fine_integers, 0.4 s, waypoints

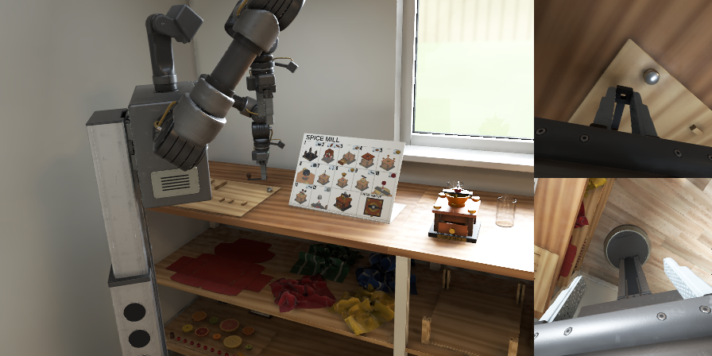R 317 -20 468, 0 0 -100, 0 -100 0, 110. L 415 627 67, 0 0 -100, -27 -96 0, 21. Base. Camera 62 -1374 755, 17 93 -33, 98 -20 -6
31666,-1951,46757,31407,-6,-19,11000,41511,62722,6706,-31092,4346,-56,2148,0,0,0

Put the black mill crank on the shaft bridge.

31645,-2017,46766,31418,-12,-12,11000,40515,55243,11690,-31194,-3739,25,0,-32,0,-1
